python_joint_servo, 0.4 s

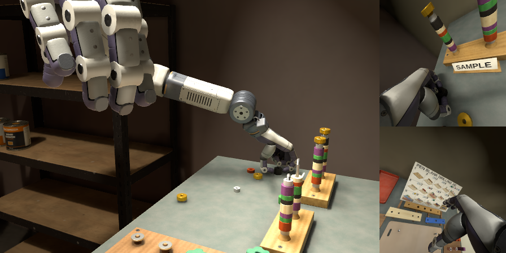R joints 79 6 -67 80 -140 94 -118, 633 53 355, 0 0 -100, 100 0 0, 96, tips 15 -12 123, 21 106 124, 4 106 125, -13 107 122, -28 104 102. L joints -11 50 19 58 36 -40 29, 356 763 -1, 0 0 -100, -56 -83 0, 14, tips 17 -26 107, 17 -68 108, 7 -44 74, -10 -40 66, -21 -39 59. Torso joints 855. Camera 870 -72 387, -70 67 -25, 69 72 0
right.servo_j([1.378, 0.097, -1.162, 1.400, -2.441, 1.641, -2.054])
right.gripper.move(0.096)
right.move_thumb(0.015, -0.012, 0.123)
right.move_index(0.021, 0.106, 0.124)
right.move_middle(0.004, 0.106, 0.125)
right.move_ring(-0.013, 0.107, 0.122)
right.move_little(-0.028, 0.104, 0.102)
left.servo_j([-0.183, 0.876, 0.323, 1.018, 0.631, -0.695, 0.506])
left.gripper.move(0.014)
left.move_thumb(0.017, -0.026, 0.107)
left.move_index(0.017, -0.068, 0.108)
left.move_middle(0.007, -0.044, 0.074)
left.move_ring(-0.010, -0.040, 0.066)
left.move_little(-0.021, -0.039, 0.059)
torso.move(0.855)

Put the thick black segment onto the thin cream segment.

left.gripper.move(0.008)
left.move_thumb(0.017, -0.028, 0.106)
left.move_index(0.018, -0.062, 0.108)
